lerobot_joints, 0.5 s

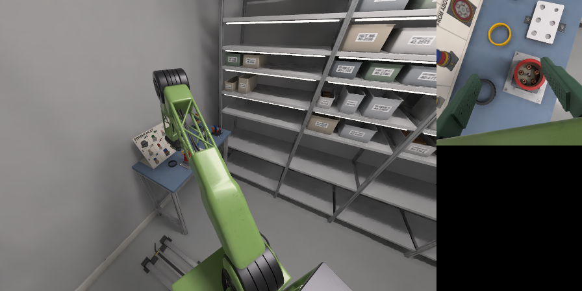R joints 3 53 103 -111 18 -43, 978 -117 162, 47 -31 -83, -55 -84 1, 89. Torso joints 865. Base. Camera 13 147 939, 66 -43 -61, -54 -84 0
{"j1.pos": 3.0, "j2.pos": 52.9, "j3.pos": 103.3, "j4.pos": -110.5, "j5.pos": 17.9, "j6.pos": -42.9, "grip.pos": 86, "t1.pos": 864.7, "forward.pos": 0.0, "left.pos": 0.0, "turn_left.pos": 0.0}

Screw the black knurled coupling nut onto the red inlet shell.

{"j1.pos": 2.3, "j2.pos": 54.0, "j3.pos": 98.3, "j4.pos": -71.8, "j5.pos": 14.8, "j6.pos": -79.8, "grip.pos": 86, "t1.pos": 864.7, "forward.pos": -0.1, "left.pos": -0.1, "turn_left.pos": 0.0}
